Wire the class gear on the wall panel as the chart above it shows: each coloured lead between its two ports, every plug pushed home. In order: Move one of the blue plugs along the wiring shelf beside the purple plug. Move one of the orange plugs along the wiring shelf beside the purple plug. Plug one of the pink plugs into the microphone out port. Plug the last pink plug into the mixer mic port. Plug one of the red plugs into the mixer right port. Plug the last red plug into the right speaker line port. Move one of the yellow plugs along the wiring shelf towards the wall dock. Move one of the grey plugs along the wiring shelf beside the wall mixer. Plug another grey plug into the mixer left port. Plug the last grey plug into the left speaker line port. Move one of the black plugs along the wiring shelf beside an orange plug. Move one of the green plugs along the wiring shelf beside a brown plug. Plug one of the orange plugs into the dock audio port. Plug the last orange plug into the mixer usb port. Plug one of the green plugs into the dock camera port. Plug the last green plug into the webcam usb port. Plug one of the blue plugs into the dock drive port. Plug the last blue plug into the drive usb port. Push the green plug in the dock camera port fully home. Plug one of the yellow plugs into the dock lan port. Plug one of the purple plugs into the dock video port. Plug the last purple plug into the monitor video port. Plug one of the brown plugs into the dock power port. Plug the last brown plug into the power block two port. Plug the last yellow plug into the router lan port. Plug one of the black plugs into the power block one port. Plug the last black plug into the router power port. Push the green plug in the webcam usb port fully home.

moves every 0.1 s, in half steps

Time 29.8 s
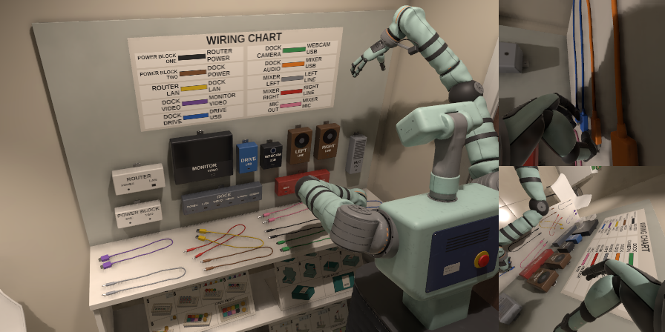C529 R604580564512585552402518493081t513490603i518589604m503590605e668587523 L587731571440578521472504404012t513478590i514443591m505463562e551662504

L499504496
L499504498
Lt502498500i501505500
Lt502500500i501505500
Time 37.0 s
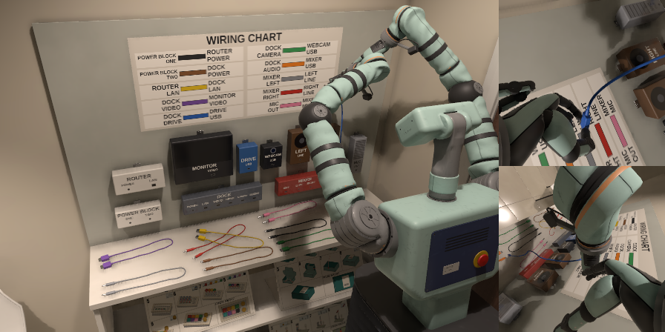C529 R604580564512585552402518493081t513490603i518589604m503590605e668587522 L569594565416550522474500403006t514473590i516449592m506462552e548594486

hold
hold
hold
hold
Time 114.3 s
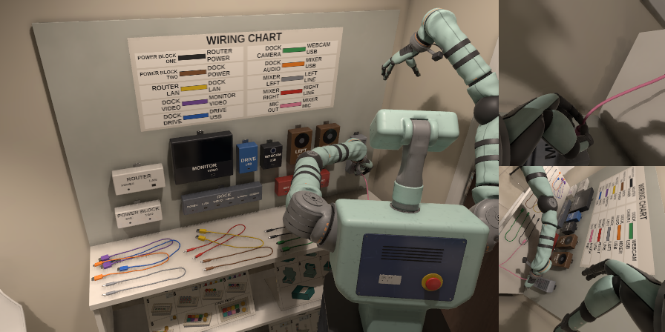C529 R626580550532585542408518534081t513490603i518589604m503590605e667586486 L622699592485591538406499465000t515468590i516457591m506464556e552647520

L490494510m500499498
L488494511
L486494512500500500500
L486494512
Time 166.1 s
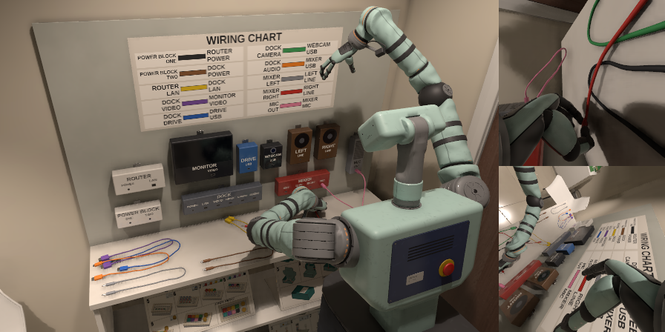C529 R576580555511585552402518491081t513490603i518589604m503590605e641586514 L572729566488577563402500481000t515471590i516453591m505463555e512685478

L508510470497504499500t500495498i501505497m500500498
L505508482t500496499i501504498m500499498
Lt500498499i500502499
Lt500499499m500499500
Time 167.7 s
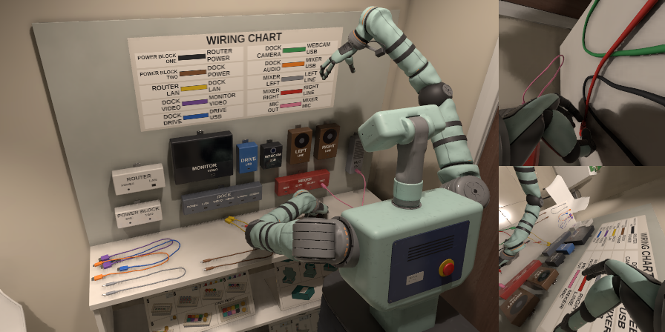C529 R576580555511585552402518491081t513490603i518589604m503590605e641586514 L573731564489577562402500482007t515475590i515446591m505464559e511687477

Lm500500504
L502494499
L502484499
L502470499499500498500
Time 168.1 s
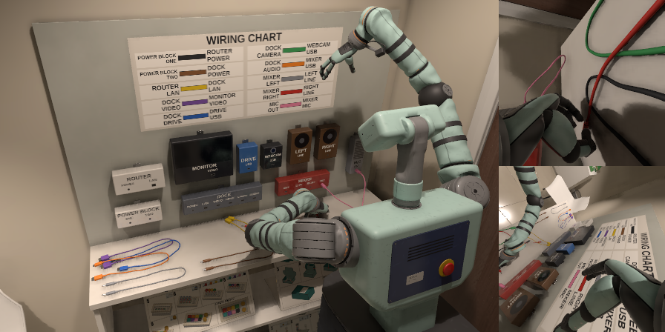C529 R576580555511585552402518491081t513490603i518589604m503590605e641586514 L573729564489578562402500482008t515475590i515446591m505464562e511687477

L501460497493500497500
L502456496485500496500
L501466497477500494500
L501478497469500494500
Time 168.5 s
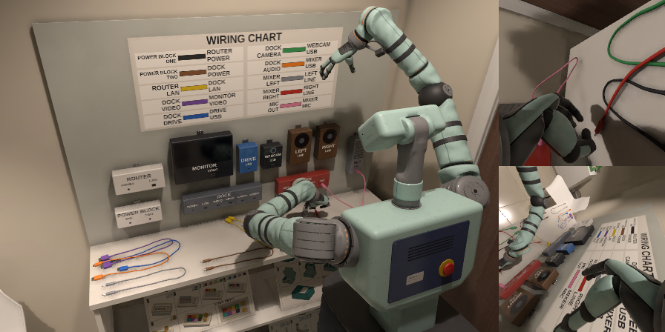C529 R576580555511585552402518491081t513490603i518589604m503590605e641586514 L573722563491584554402501482008t515475590i515446591m505464562e509680480

L502484496468500495500
L502486496468500495500
L501490497479500495500
L501494497493500497500
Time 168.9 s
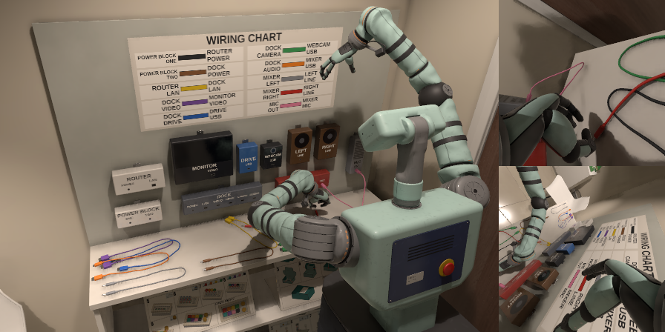C529 R576580555511585552402518491081t513490603i518589604m503590605e641586514 L574720562494594534402501482008t515475590i515446591m505464562e513675485

hold
hold
L500518507501504502500
L501536516501510502500
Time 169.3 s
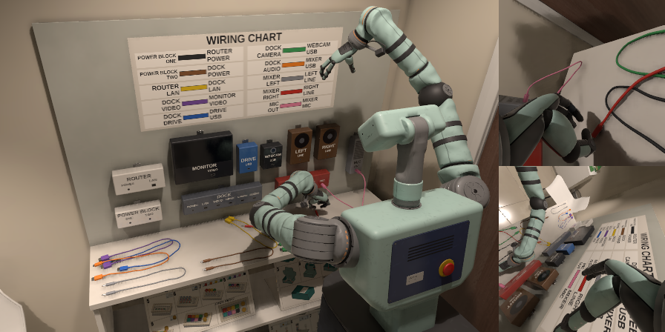C529 R576580555511585552402518491081t513490603i518589604m503590605e641586514 L574723564495594534401500484008t515475590i515446591m505464562e514676485

L501536516501508502500
L502530511503506501500
L499522503
L501516497
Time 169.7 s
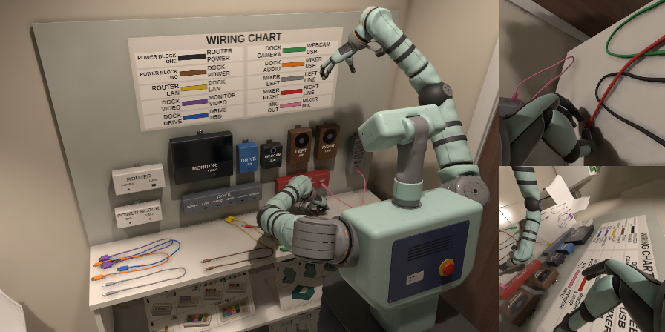C529 R576580555511585552402518491081t513490603i518589604m503590605e641586514 L574730566496593535401500489008t515475590i515446591m505464562e520679486

L501514497
L501510497501500502500
hold
Lt500501501
L499504498i500500501
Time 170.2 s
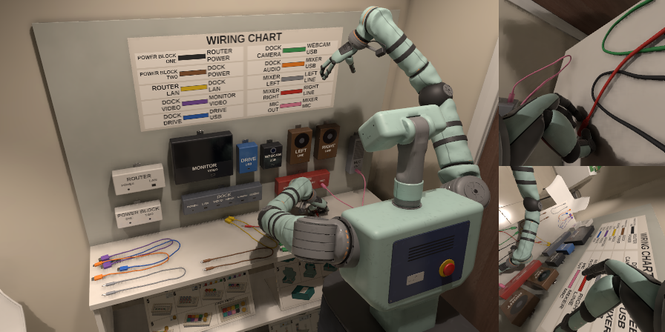C529 R576580555511585552402518491081t513490603i518589604m503590605e641586514 L574732566496593536401500489007t515475590i515446590m505464562e521680486

Li500500502
hold
Lt500498501i500501502
L498502497t500496501i500504501
L498500497
Lt500497500i500504500
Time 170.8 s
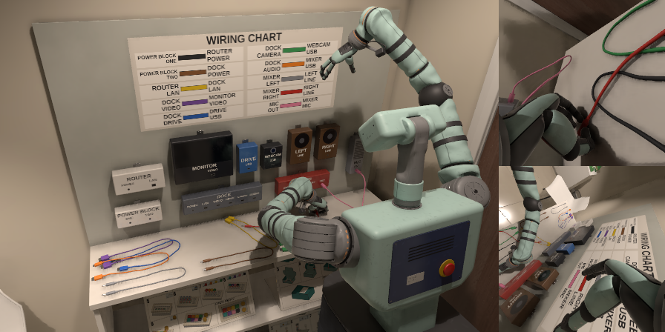C529 R576580555511585552402518491081t513490603i518589604m503590605e641586514 L574732566496593536401500488003t514472590i515450591m505464562e521680486

L499500498i500504501
Lt500498500i500504501
Lt500498500i500502501
Lt501500499i500500499
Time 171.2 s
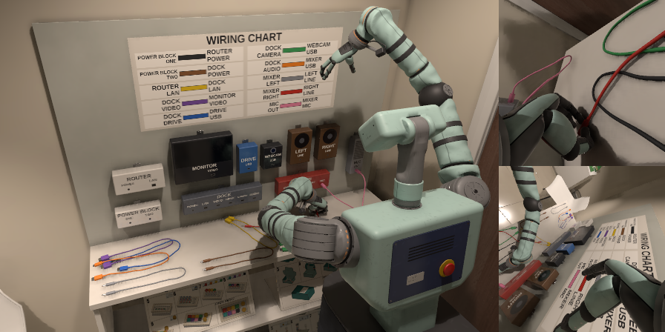C529 R576580555511585552402518491081t513490603i518589604m503590605e641586514 L574731566496593536401500488000t514471591i515452592m505464562e521680486

Lt501498498i501502498m500500498
Lt501497498i501504498m500500497
L498490497t502491495i502509495
L499480496t502485492i503514492m500500497
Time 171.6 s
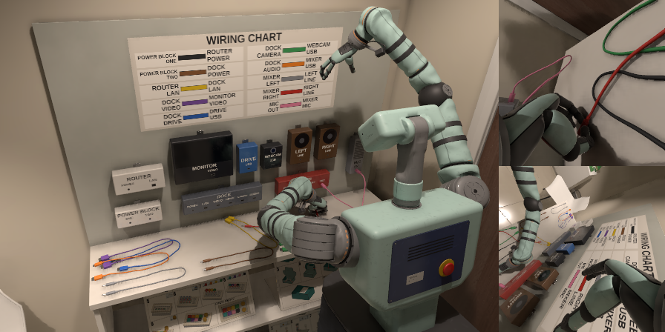C529 R576580555511585552402518491081t513490603i518589604m503590605e641586514 L574731566495593536401500488000t515470589i516453590m505464559e520679486

L501466497t502486492i502513492m500500497
L501456497t501489495i501511495
L503444493t500493497i501507497m500500497
L504430488
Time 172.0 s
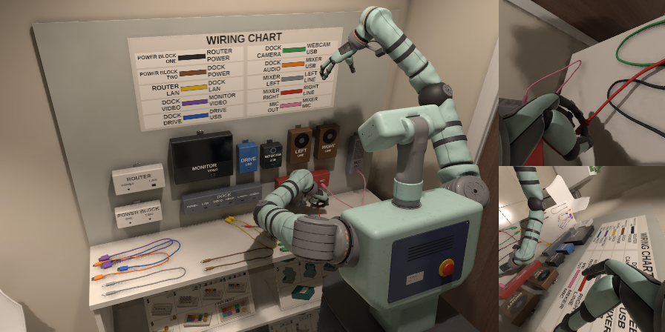C529 R576580555511585552402518491081t513490603i518589604m503590605e641586514 L574720565495593536401499488000t514470590i516453591m505464556e517676486

L504418485t501492496i500508495m500500497
L505410482t502490495i502510494
L506408477499498498500t502488494i502511492m500499498
L507408471499496498500t503487493i503513491
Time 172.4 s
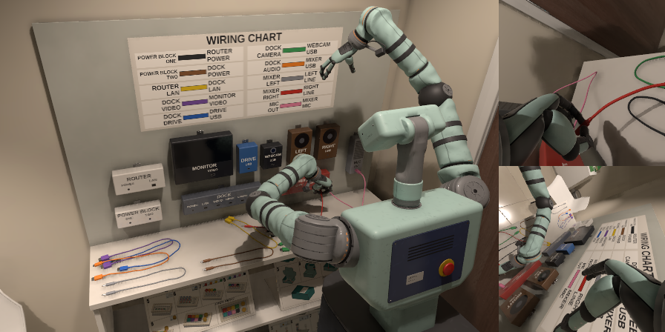C529 R576580555511585552402518491081t513490603i518589604m503590605e641586514 L575701561495593536401500487000t514469590i516453591m505463553e511667487

L505410465500494500500t503485492i503514490
L504418463500492500500t503484490i503516488m500499500e473448499
L502448474i503516488
hold
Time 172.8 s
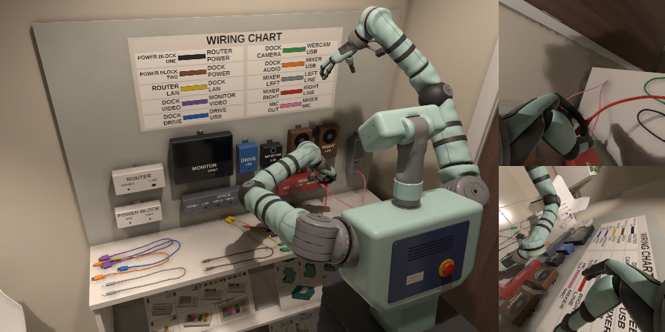C529 R576580555511585552402518491081t513490603i518589604m503590605e641586514 L576688556494593536401500483000t514469589i516453591m505462553e505657487

Lt502486492i503514490
Lt502490495i502511493m500500499
Lt501494497i501507495
L501496497
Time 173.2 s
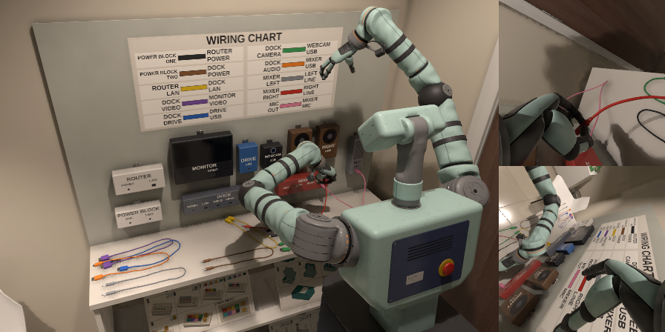C529 R576580555511585552402518491081t513490603i518589604m503590605e641586514 L576688556494593536401500483000t515469590i515453591m505462552e505657487

L501496497497494499500
L502494499493482497500
L503494501492472496500
L502498503492470496500
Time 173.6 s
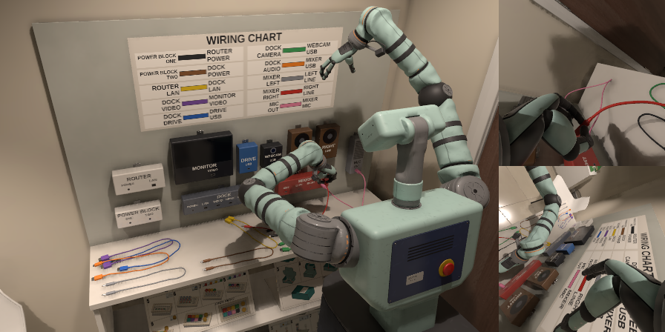C529 R576580555511585552402518491081t513490603i518589604m503590605e641586514 L576688556491595530405501468000t515469589i516453591m505462552e505656487

L496512512492476496500
L488536532495486496500
L483550543499492498500
L484550540t502492496i502509494m500500501
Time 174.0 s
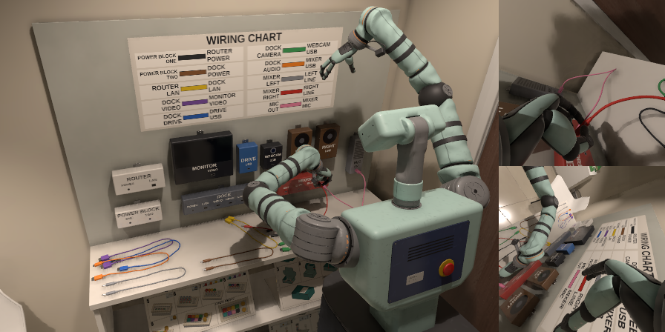C529 R576580555511585552402518491081t513490603i518589604m503590605e641586514 L573696563490596525409501459000t515469589i516453591m505462552e509659488

L488536528t502490495i503511493
L495514511t502488494i503512492
L500500500t502486493i503514491
Lt501490495i502511493m500500499
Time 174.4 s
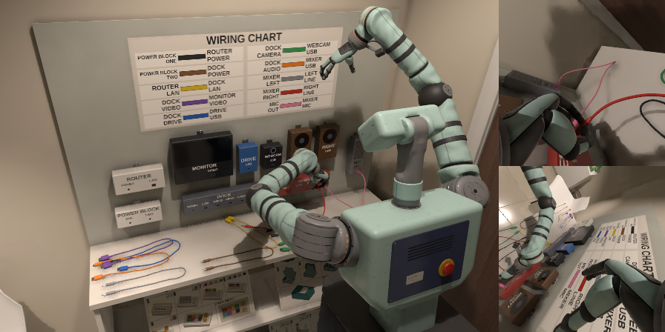C529 R576580555511585552402518491081t513490603i518589604m503590605e641586514 L572700566490596526409501459000t515469590i516453591m505462553e511661489

Lt501494497i502507495
hold
Lt501494498i500508495
hold
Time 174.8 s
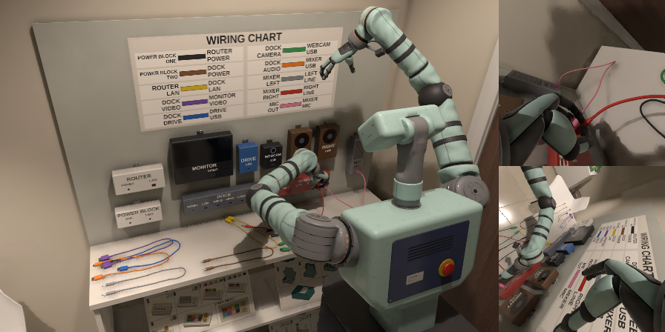C529 R576580555511585552402518491081t513490603i518589604m503590605e641586514 L572700566490596526409502459000t515470590i516453591m505462552e511662489

hold
hold
hold
L497516507501504502500
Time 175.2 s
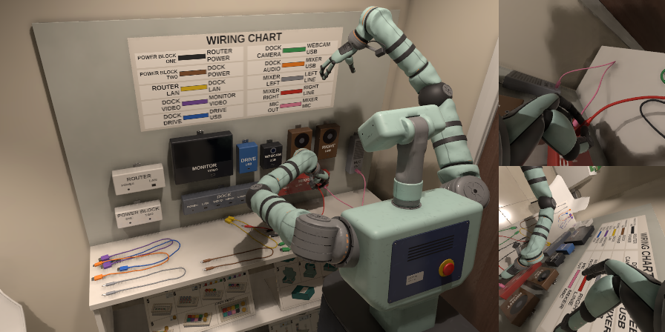C529 R576580555511585552402518491081t513490603i518589604m503590605e641586514 L572700566490596526409502459000t515470590i516453591m505462552e511661489

L495534513502508503500
L495536513504508502500t501493497m500500501
L496528512504506502500t501491495i502510493
L496518512504504502500t502489494i503512492
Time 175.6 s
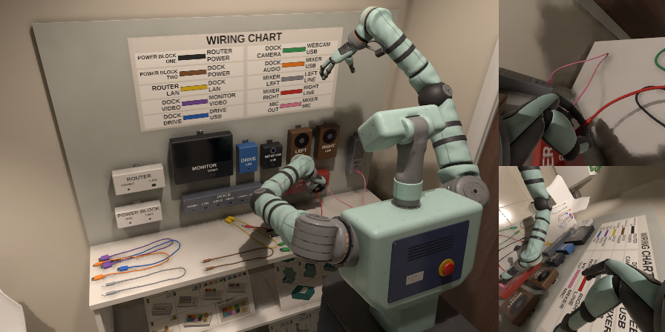C529 R576580555511585552402518491081t513490603i518589604m503590605e641586514 L571708570490595528407501464000t515470590i516453591m505462553e515666489

L495512511t501490495i502511492
L494506509501500502500t501492497i501509494
L496502508t501494498i501507495
hold
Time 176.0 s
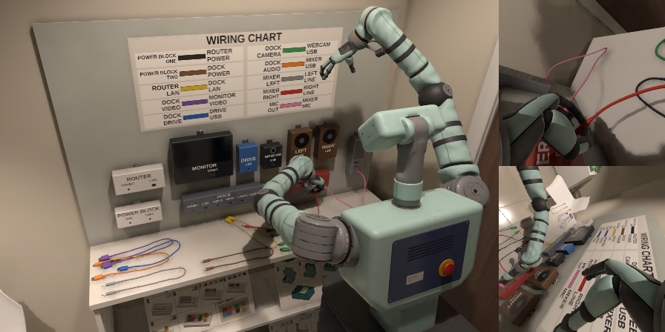C529 R576580555511585552402518491081t513490603i518589604m503590605e641586514 L570710573489595529406500465000t515470590i516453591m505462553e517667490

hold
L501496497
hold
hold
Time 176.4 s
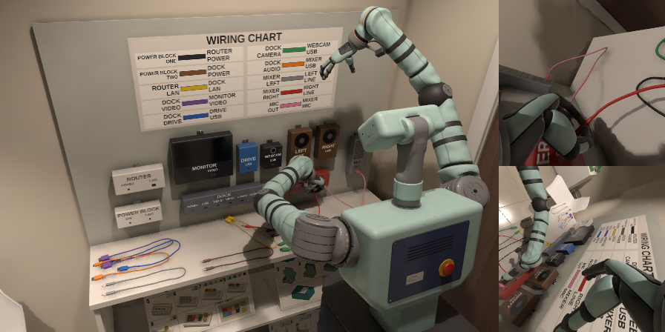C529 R576580555511585552402518491081t513490603i518589604m503590605e641586514 L570710573489595529406500465000t515470590i516453591m505462553e517667490

hold
L500496500
L499496503
L498496504
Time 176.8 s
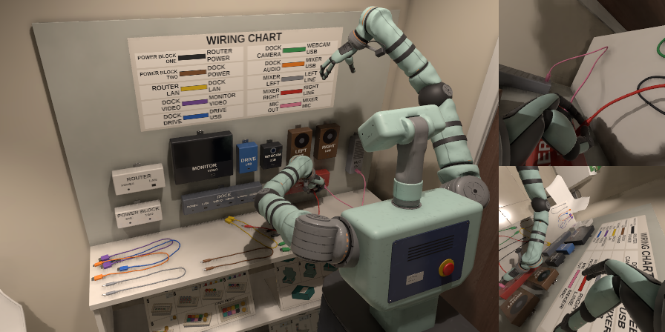C529 R576580555511585552402518491081t513490603i518589604m503590605e641586514 L570710574489595529406500465000t515470590i516453591m505462553e518666490

L498496504
L498496501
L498496501
Lt501492496i502509494
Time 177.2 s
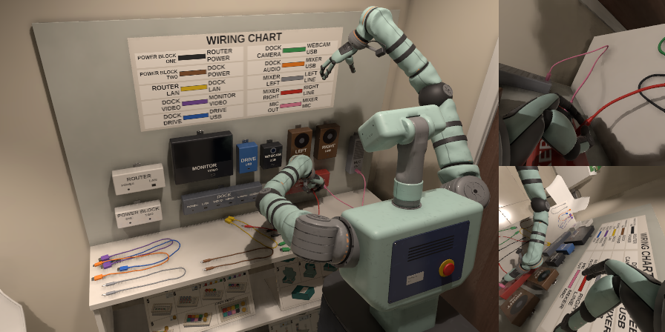C529 R576580555511585552402518491081t513490603i518589604m503590605e641586514 L570710574489595529406500465000t516470590i516453591m505462553e519666491

Lt501490495i503511493
Lt501488494i503512492
Lt501487493i503513491
Lt501488494i503512491
